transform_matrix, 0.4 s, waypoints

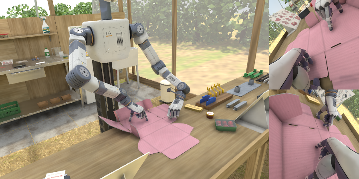R 348 -6 13, 1 0 -100, 63 77 1, 72, tips 15 -13 123, 15 104 124, 6 43 74, -10 40 66, -22 39 60. L 476 184 0, 5 -13 -99, -26 96 -14, 27, tips 16 -17 107, 17 -74 107, 6 -43 74, -10 -40 66, -22 -39 60. Base. Camera 1260 -653 669, -77 53 -36, 59 81 -7
right matrix: -0.774 0.634 0.013 0.348 0.634 0.774 0.004 -0.006 -0.008 0.012 -1.000 0.013; gripper: 0.072; thumb: 0.015 -0.013 0.123; index: 0.015 0.104 0.124; middle: 0.006 0.043 0.074; ring: -0.010 0.040 0.066; little: -0.022 0.039 0.060
left matrix: -0.965 -0.259 0.046 0.476 -0.263 0.956 -0.133 0.184 -0.009 -0.140 -0.990 0.000; gripper: 0.027; thumb: 0.016 -0.017 0.107; index: 0.017 -0.074 0.107; middle: 0.006 -0.043 0.074; ring: -0.010 -0.040 0.066; little: -0.022 -0.039 0.060
base: 0.000 0.000 0.000

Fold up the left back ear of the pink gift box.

right matrix: -0.773 0.634 0.006 0.348 0.634 0.773 0.004 -0.007 -0.002 0.007 -1.000 0.002; gripper: 0.057; thumb: 0.021 0.009 0.128; index: 0.017 0.091 0.127; middle: 0.006 0.043 0.075; little: -0.021 0.039 0.060
left matrix: -0.964 -0.261 0.043 0.475 -0.265 0.952 -0.152 0.165 -0.001 -0.158 -0.987 0.033; gripper: 0.014; thumb: 0.018 -0.022 0.105; index: 0.016 -0.074 0.107; little: -0.021 -0.039 0.060
